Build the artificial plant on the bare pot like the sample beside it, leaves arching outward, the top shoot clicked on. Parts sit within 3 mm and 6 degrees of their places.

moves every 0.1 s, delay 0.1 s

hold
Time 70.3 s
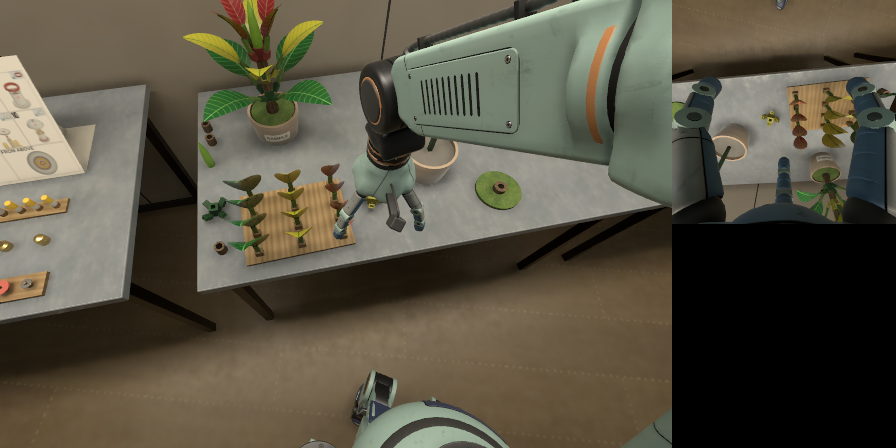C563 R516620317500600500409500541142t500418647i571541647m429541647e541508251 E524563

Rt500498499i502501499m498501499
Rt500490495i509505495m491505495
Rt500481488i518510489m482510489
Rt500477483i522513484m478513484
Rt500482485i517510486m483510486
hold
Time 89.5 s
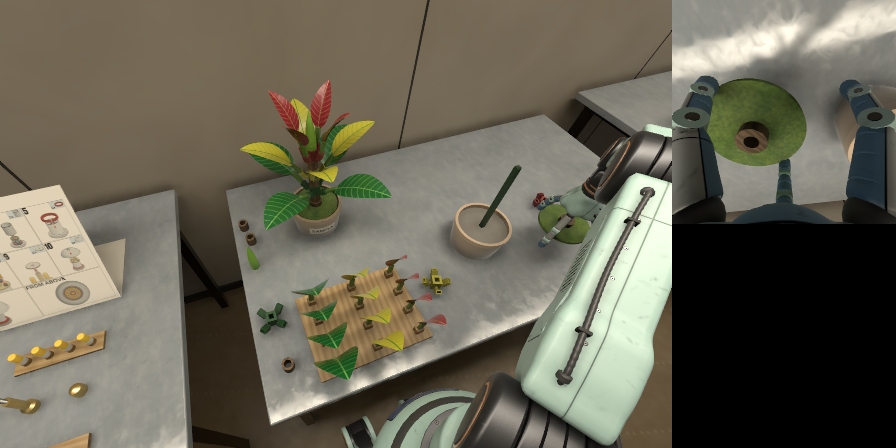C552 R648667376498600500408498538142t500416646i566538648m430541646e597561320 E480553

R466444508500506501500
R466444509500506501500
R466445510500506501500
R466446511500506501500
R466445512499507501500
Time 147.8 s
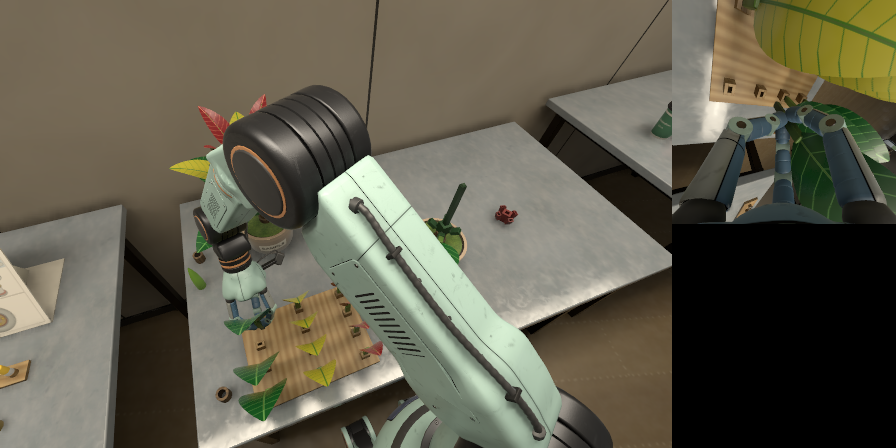C552 R459660311519589457514455412003t500496644i511504646m488505646e494539301 E480553

R528443523506518487500
R535451528508522485500
R542463532509526483500
R547478537511529482500
R550492539512531482500
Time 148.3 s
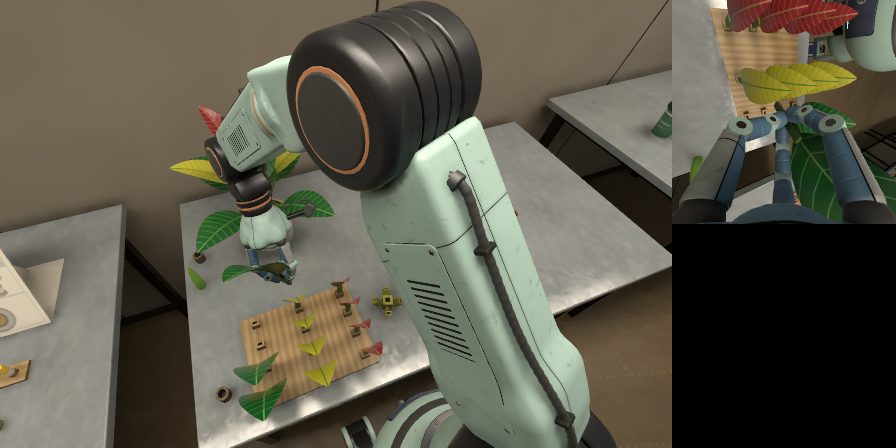C552 R477634326524589461467470410003t500496644i511504646m488505646e509526299 E480553

R551503540513532482500
R552510540513532482500
R551514539514531482500
R550514539515531483500
R551514539516532483500
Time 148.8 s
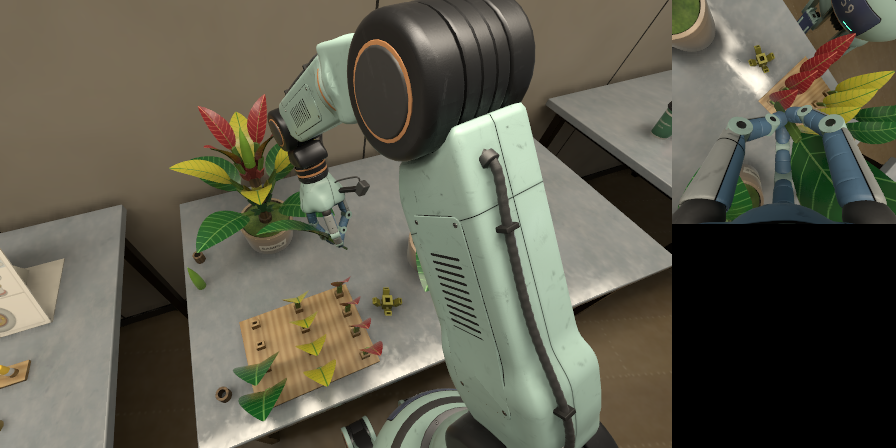C552 R505637347531589466418508444003t500496644i510504646m488505646e518530308 E480553

R551514539516531484500
R551515539516531485500
R551515539517531485500
R550514538517531485500
R548514536517529487500
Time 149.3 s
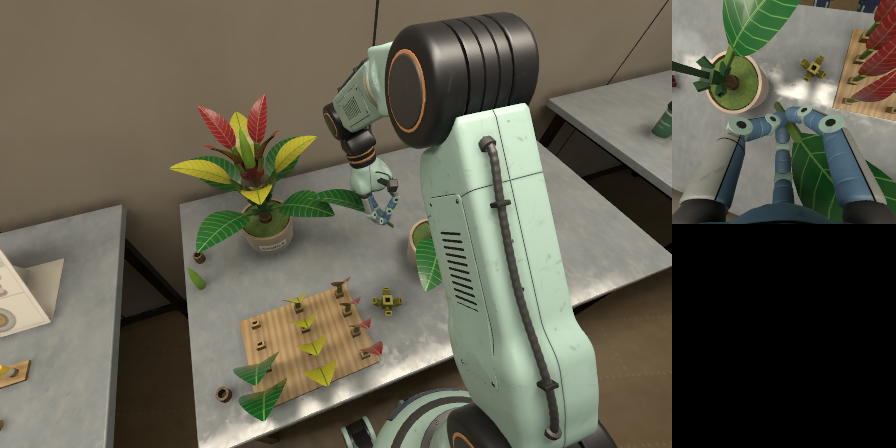C552 R532644367538588471409541505003t500496644i510504646m488505646e527538320 E480553

R543515528514523489500
R537515519511517492500
R526513508506509496500i487495493m513496493
R515510500503503498500
R506506498
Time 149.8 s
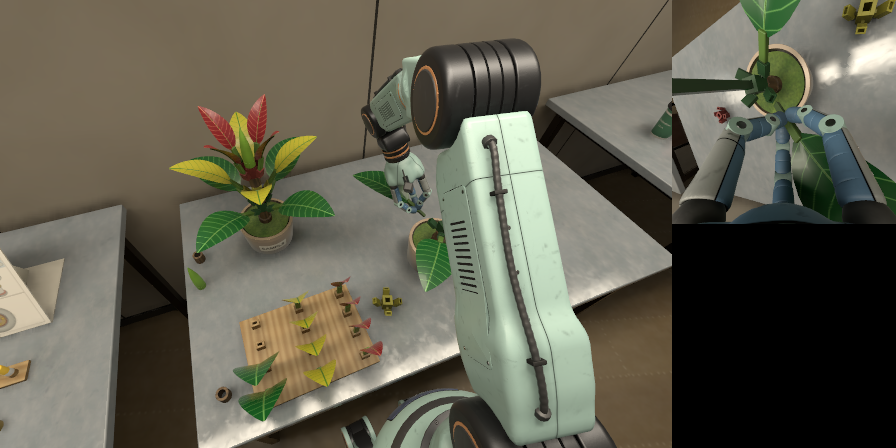C552 R551651378542587474423549541003t500496644i510504646m488505646e533544326 E480553

hold
hold
hold
hold
R501500498500500501500
R502501497500501502500
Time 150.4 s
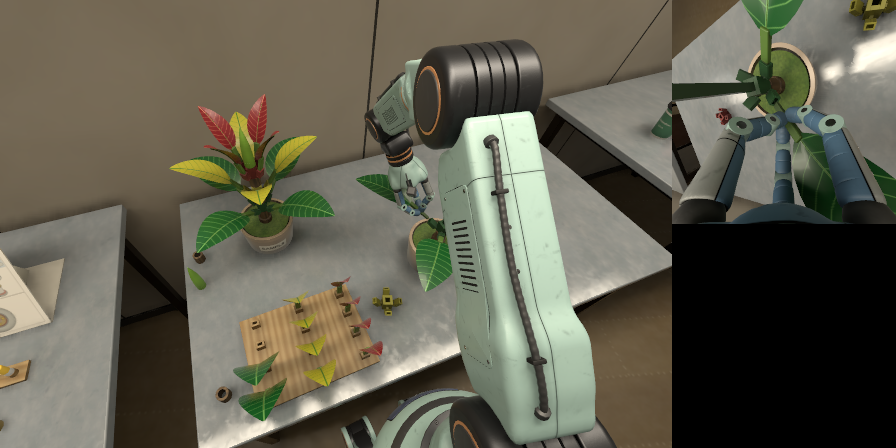C552 R552652377542587475423549542003t500496644i510504646m488505646e534543325 E480553

R503502498
R503502499500500501500
R502502500
R501502501
R500503502
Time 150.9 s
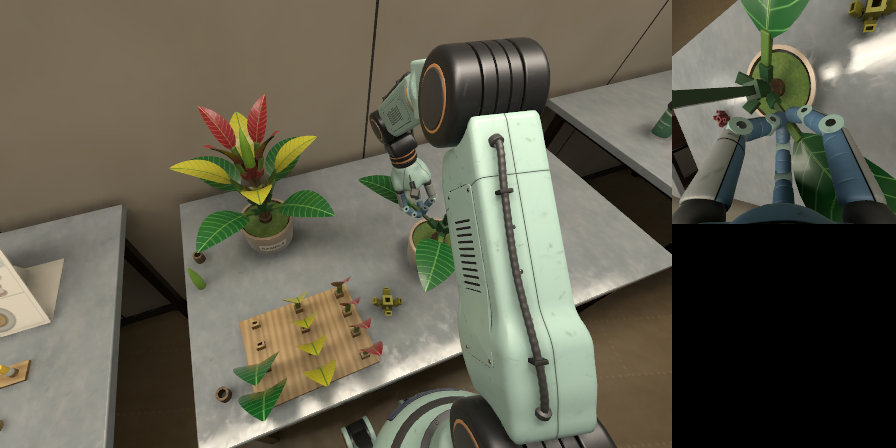C552 R554653377540588475423548542003t500496644i510504646m488505646e535543326 E480553

hold
R500502501
R501502501t500503498i486496492
R502502500
R502501499
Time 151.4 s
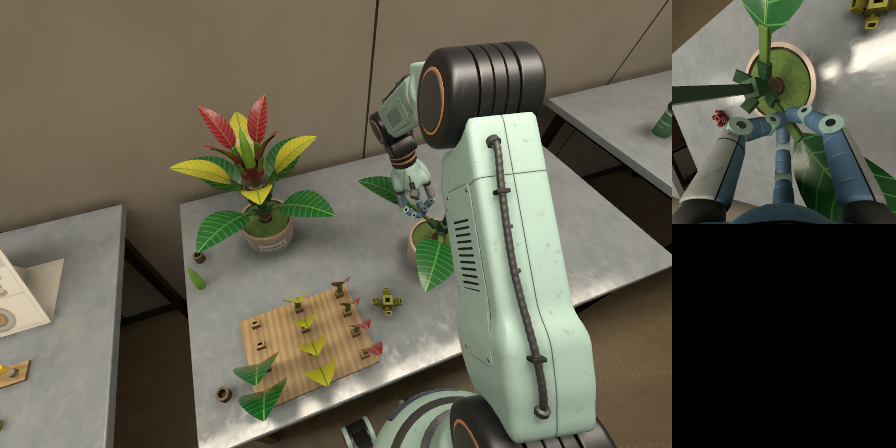C552 R554654377540588475423548542003t500496644i510504646m488505646e535544326 E480553

hold
hold
hold
R503501498500498503500
R506501497499495507500
R508502496499494508500
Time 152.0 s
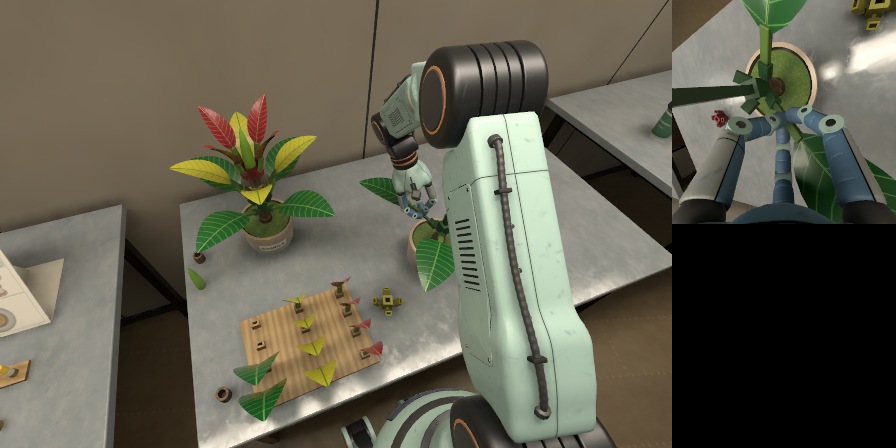C552 R555655376538589476420545540002t500496644i510504646m488505646e537543325 E480553

R508503495499494508500
R507503496500495506500
R507504497500497503500
R504503498t500502499
Ri490496495m510496495
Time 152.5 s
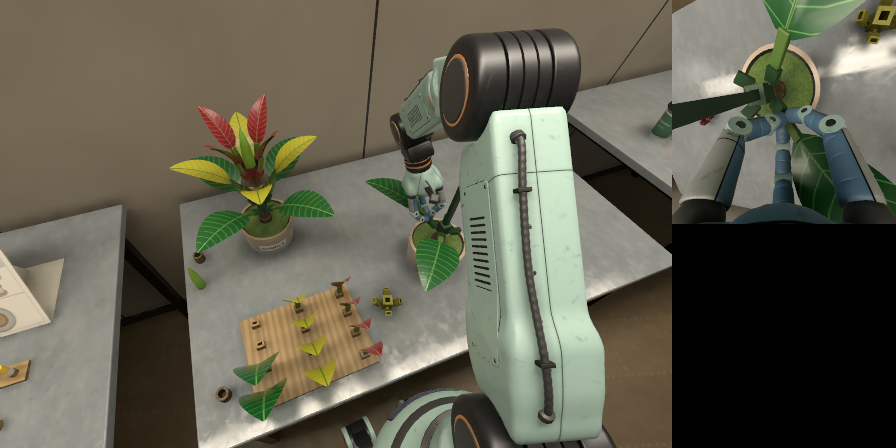C552 R558656374531593478413537533002t500496644i510505646m488505646e540540324 E480553

Rt500501500i496499499m503499499
Rt500499500i501501500m499501500
Rt500497500i503502500m497502500
Rt500494500i504502499m496502500
Rt500489502i505503500m495504500
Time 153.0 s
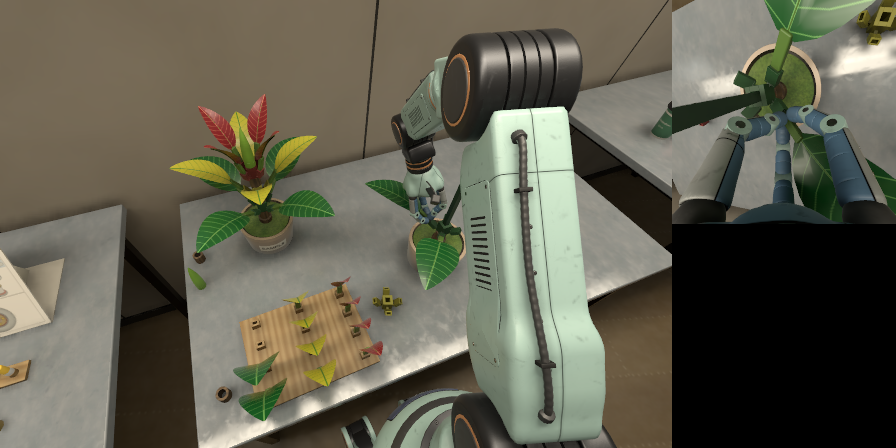C552 R559656374531592478413537533007t500494644i513506646m486506646e540540324 E480553

Rt500490502i504503500m497503500
Rt500492502i501502501m500501501
hold
hold
Rm501500500
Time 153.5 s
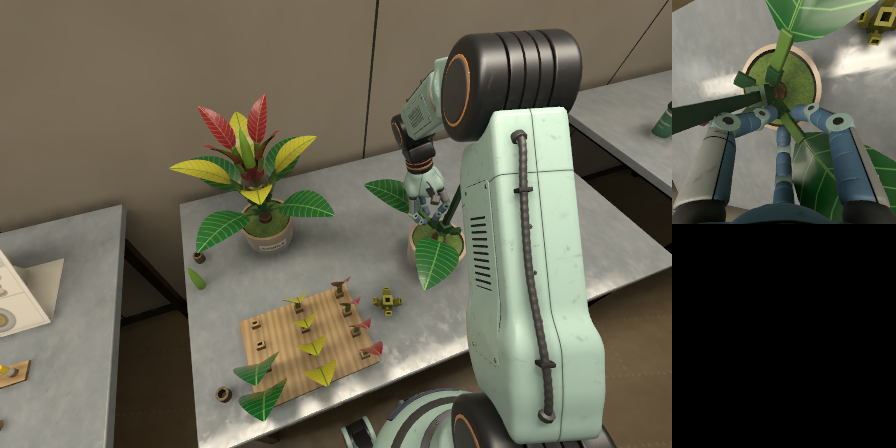C552 R559656374531592478413537533020t500483646i515509647m484509647e540541324 E480553

hold
Rt500499501
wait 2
R500489501
R500477501
R495467500501502500500t500500499
R486461497502507498500
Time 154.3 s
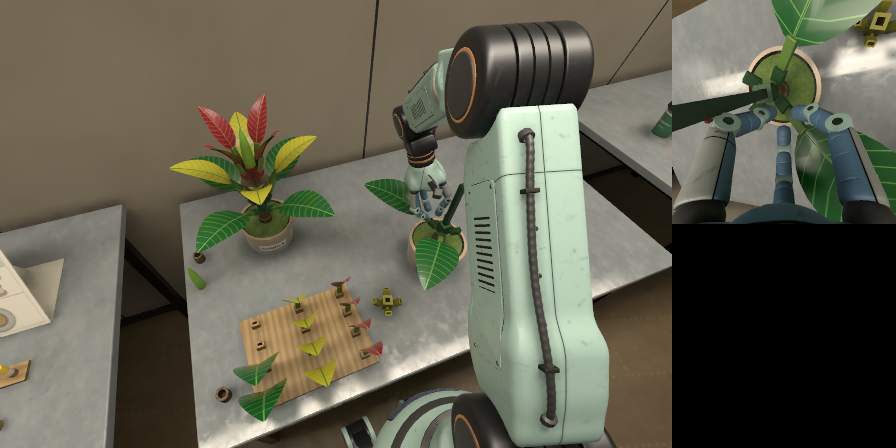C552 R558648375530593478413537534020t500482647i515509647m484509647e540536321 E480553

R470462490503515496500
R456466483503522494500
R448471478504525492500
R446477475504526492500
R445483471503525493500
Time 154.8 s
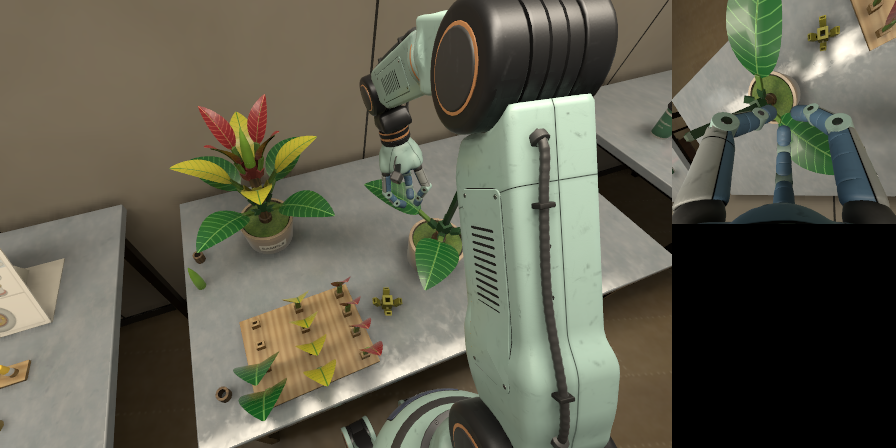C552 R535630365532591473438542566020t500482646i515509647m484509647e531528311 E480553

R444489468503525493500
R445496465503524493500
R446503462502523493500
R449509461502521494500
R450514459502520495500
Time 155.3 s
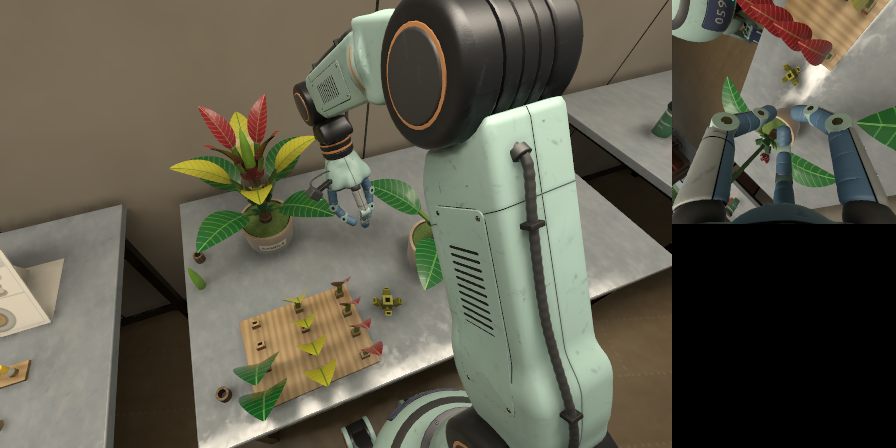C552 R506629346531588465477543587020t500482646i515509647m484509647e520525304 E480553

R451517459501519495500
R452519459501519495500
R452521460501519494500
R452525459501520494500
R453530462501521493500
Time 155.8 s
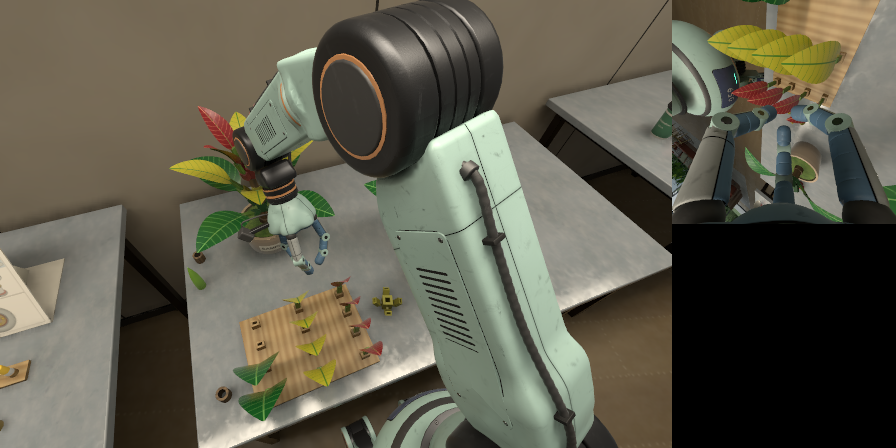C552 R480639324527586457514541590020t500482646i515509647m484509647e507529301 E480553

R455533465501522492500
R457539467501523491500
R460543470502523491500
R467548474502522491500
R474551478501519492500
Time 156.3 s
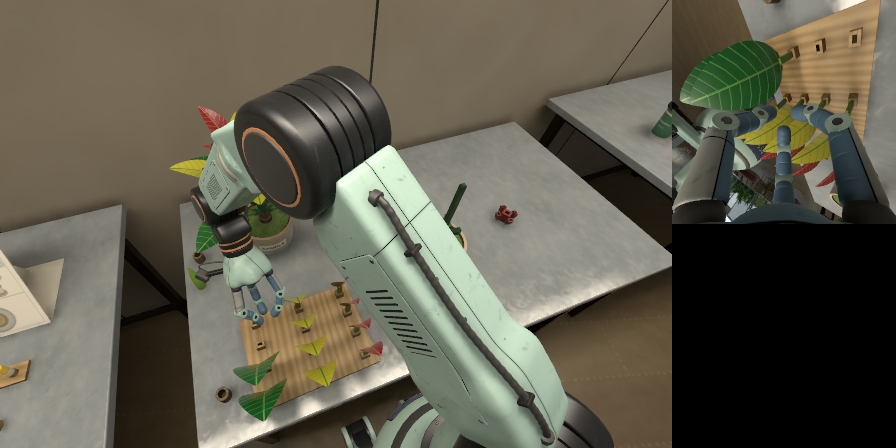C552 R458660307524583449555531577020t500482646i515509647m484509647e490544303 E480553

R484548483500513495500
R493541488500507498500
R499528493
R501518496
R501508498
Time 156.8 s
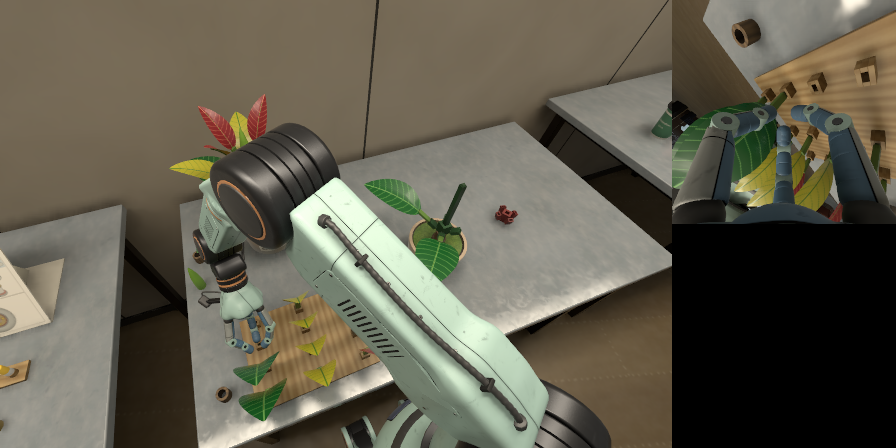C552 R454678301522582447566528570020t500482646i515509647m484509647e482557305 E480553

R500503499
hold
hold
hold
R502510493
R504520486
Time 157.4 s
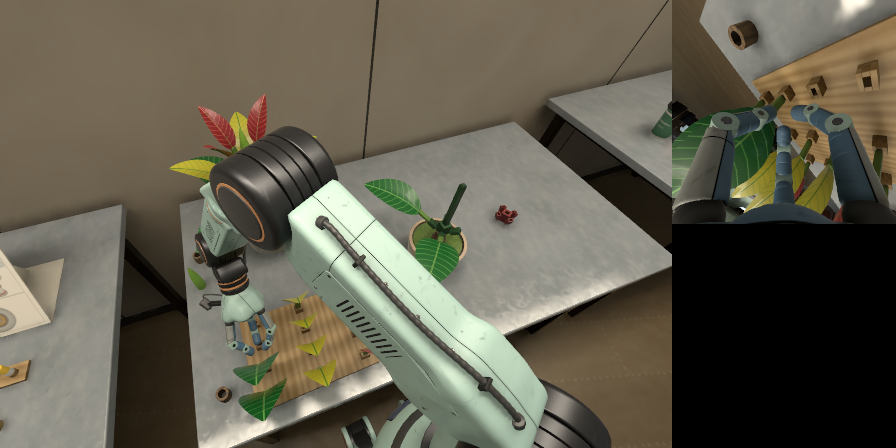C552 R454681299521582447566529570020t500482646i515509647m484509647e481558305 E480553

R505519484
R505514486t500504500i495497500m505497500
R503507492
R502503496t500504501i495497500m505497500
Rt500499500i495497499m501500499
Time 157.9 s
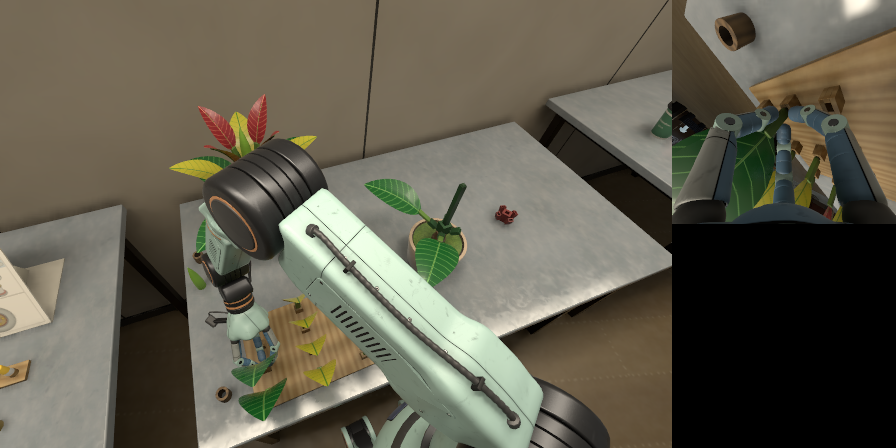C552 R456687294521582447566528570013t500485647i511507647m487508647e479561304 E480553

Rt500499500i495497500
R500500499i495497500
Ri496497500
Rt500503499i498499498m503498499
Rt500506498i495497496m507495497
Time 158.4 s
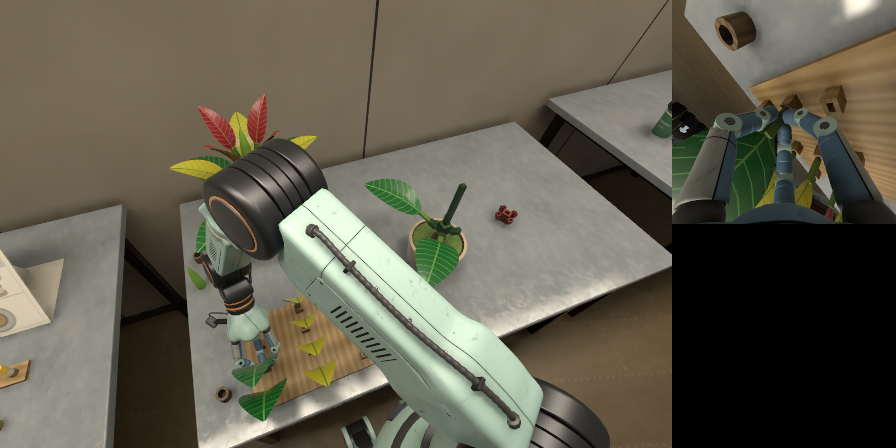C552 R457687293521582447566528570009t500484647i505503647m487508647e479561304 E480553

Rt500508496i493496494m510494495
Rt500504498i498499498m505496497
R500497500t500504498i497499499m506495497
R500487500t500505498i497498498m507494496
R502475501500499501500i496498498m507493496
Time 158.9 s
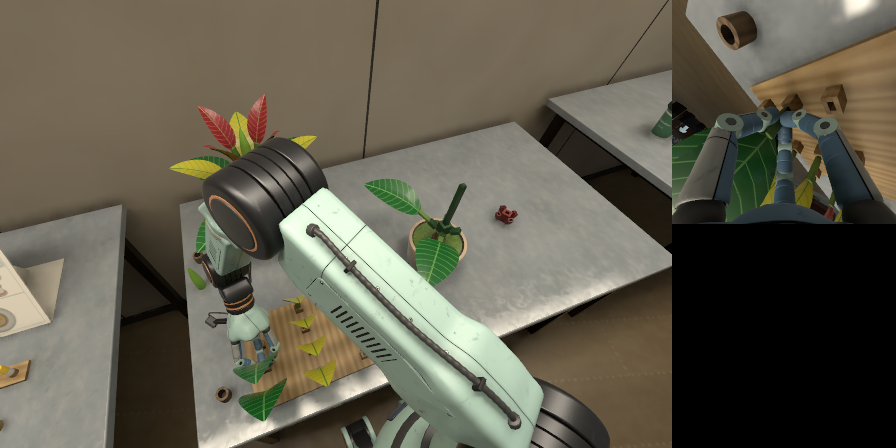C552 R457685293521582447566528570005t500486646i503502644m489508646e480559304 E480553

R507462509499493505500
R513453519499487509500
R518448525498483511500t500506497m508493495
R520447529498480513500t500507496i495498497m509493494
R520448529498479513500t500508496i494497496m510492494
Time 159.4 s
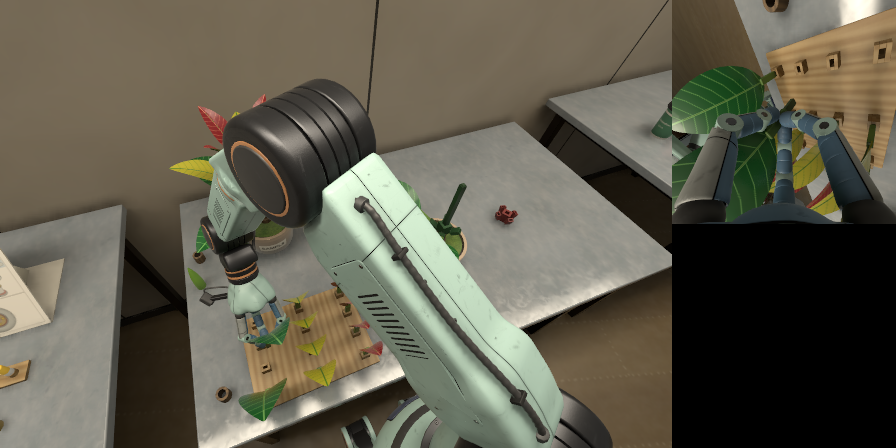C552 R464660304519585450540539582004t500486646i503501644m489507646e494539301 E480553

R520448529498479512500t500509496i493497496m510492493
R521448531499478512500t500508496
R524450532499478513500
R530456534498477513500
R535464535498476513500
